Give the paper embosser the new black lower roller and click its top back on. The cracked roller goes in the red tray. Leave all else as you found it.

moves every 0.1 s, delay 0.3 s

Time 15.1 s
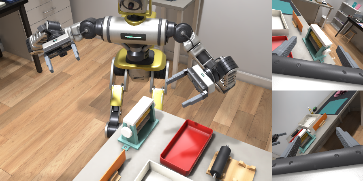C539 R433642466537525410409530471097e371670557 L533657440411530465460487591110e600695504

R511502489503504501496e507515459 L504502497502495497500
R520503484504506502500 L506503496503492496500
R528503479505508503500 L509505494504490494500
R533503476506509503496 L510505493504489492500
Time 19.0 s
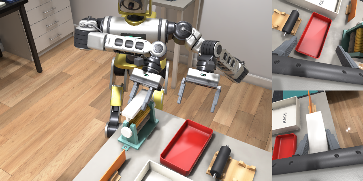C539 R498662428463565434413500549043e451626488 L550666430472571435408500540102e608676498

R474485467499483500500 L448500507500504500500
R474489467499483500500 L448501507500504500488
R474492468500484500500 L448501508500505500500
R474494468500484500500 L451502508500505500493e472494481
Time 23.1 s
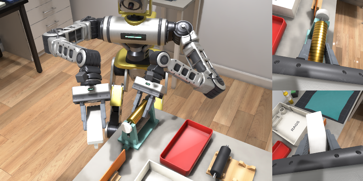C539 R469650392511564424401500486043e420631489 L501674432463571440414500552035e579679478

L543485474499500499500
L546498473498500498500
L546507473
L546511473499500498500
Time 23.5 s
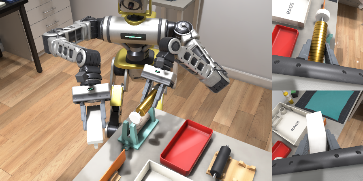C539 R469650392511564424401500486043e420631489 L512658426464571440415501552035e580669475

L546514473498499498500
L546516473498499498500
L546516473499500498500e514506513
L545517474499500498500
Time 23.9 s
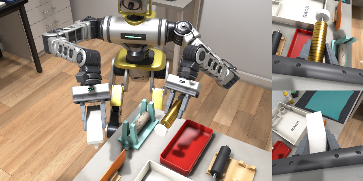C539 R469650392511564424401500486043e420631489 L532662414466571439415504552035e592669481

L544517474498500498500
L545517474498499498500
L545517474499499498500
L545516474499500498500
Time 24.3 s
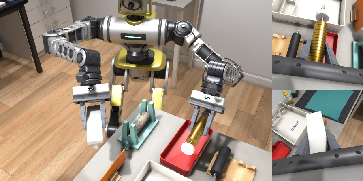C539 R469650392511564424401500486043e420631489 L552670402468571437415508552035e599671487

L545514473498500498500
L543513474498500498500
L536509478
L527504484499499499500
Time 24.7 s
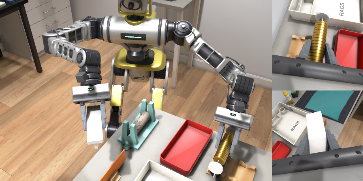C539 R469650392511564424401500486043e420631489 L572678390470571436415511552035e601671489

L514501491
L504499497499500499500
hold
hold
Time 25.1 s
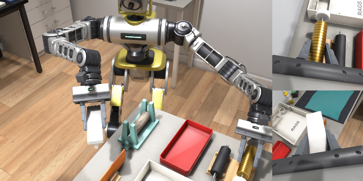C539 R469650392511564424401500486043e420631489 L586682381472570435415513551035e599668485

hold
hold
hold
L500498501
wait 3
L499510500
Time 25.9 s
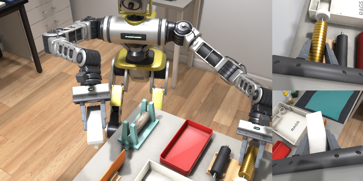C539 R469650392511564424401500486043e420631489 L587682381472570435415514551035e598667485

L499520501
L500524501
L501519501
L500515500
L500510500
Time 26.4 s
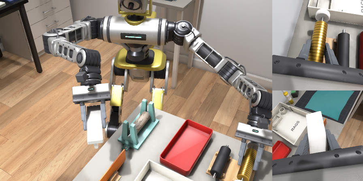C539 R469650392511564424401500486043e420631489 L586686381472570435415514551035e599670486

L500505500
L500501501
hold
hold
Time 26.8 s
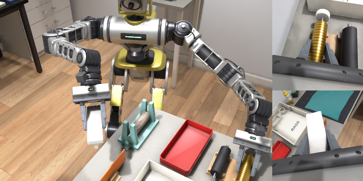C539 R469650392511564424401500486043e420631489 L586694381472570435415514551035e599673487

L499501500500500500521
hold
hold
hold
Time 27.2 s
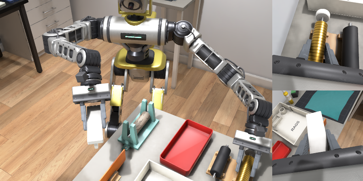C539 R469650392511564424401500486043e420631489 L586694381472570434415514551035e599673487

L501498500
L501485500
L499471501
L490463505502500500500
L480463510503500499500
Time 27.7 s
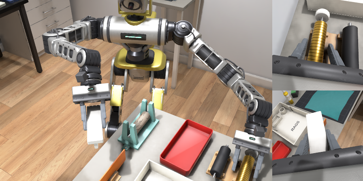C539 R469650392511564424401500486043e420631489 L586693381472570435415514551056e599672487

L468471517504500499500e499495497
L459482522506500499500e496500496
L454489524507500498500
L452493525507499498500
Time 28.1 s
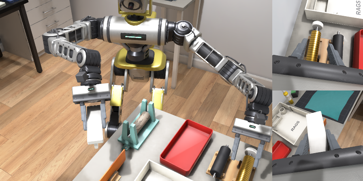C539 R469650392511564424401500486043e420631489 L582679383472572436415513551056e599667485

L452496526507499499500
L452498526507500499500
L452499526508500499500
L451500526508500498503
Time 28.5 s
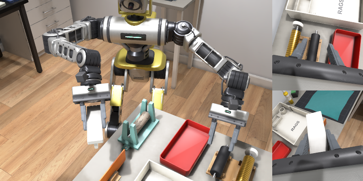C539 R469650392511564424401500486043e420631489 L563673394475578443415511552056e597667484

L452501526507500498500
L452502526507500499500
L452502525507500499500
L452503525507500498500e475492487
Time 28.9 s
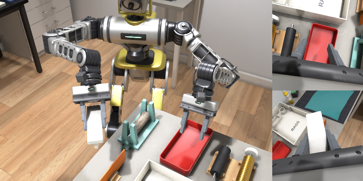C539 R469650392511564424401500486043e420631489 L542673405477585452415507552057e590667479

L452505526507500498500e479484488
L453507526507500499500e480480489
L454510525507499499500e476486490
L457513523507499499500e476490492
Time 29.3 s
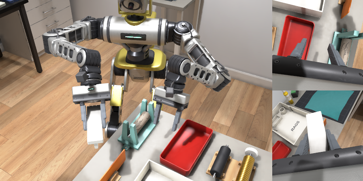C539 R469650392511564424401500486043e420631489 L518674418480590461415504552059e578663472

L474524514e488501497
L491532505
L500530500
L501520500
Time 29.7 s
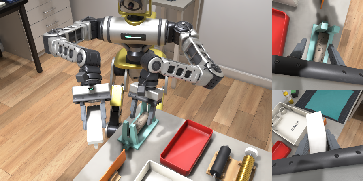C539 R469650392511564424401500486043e420631489 L501678428483594470414501551059e570659469

L500510500
L500503500
hold
L500500500500500500465
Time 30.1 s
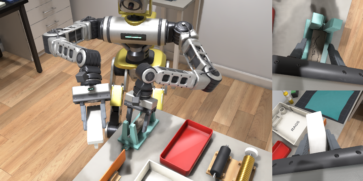C539 R469650392511564424401500486043e420631489 L498690429483594471414500551059e571664470

L500500500
hold
hold
hold
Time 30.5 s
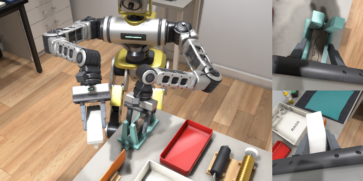C539 R469650392511564424401500486043e420631489 L498691429482594470414500551039e571665470

hold
L500486500
L500471500
L500461500
L500458500
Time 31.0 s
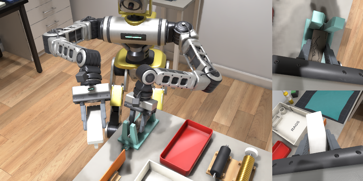C539 R469650392511564424401500486043e420631489 L498691429483594471414500551035e571665470

L502457499e497469497
Re500499500 L507460497e504463500
L522474488e518472505
L537489480500501500500
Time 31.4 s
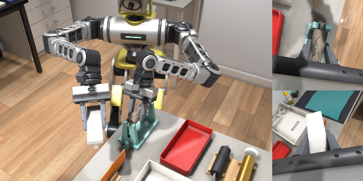C539 R469650392511564424401500486043e420631489 L498674429482594471414500552035e568657469

L546501477
L546506477500501500500
L545511477500501500500
L543515478500502500500
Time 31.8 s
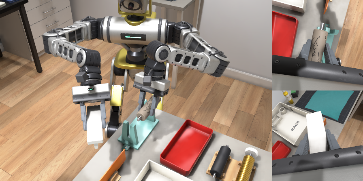C539 R469650392511564424401500486043e420631489 L510665423482594471415500552035e574646470

L541521480
L538524481
L530524485499501499500
L520520490
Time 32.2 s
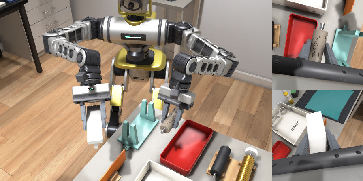C539 R469650392511564424401500486043e420631489 L529671413481594471416500554035e585649474

L509511496
L503503499
hold
hold
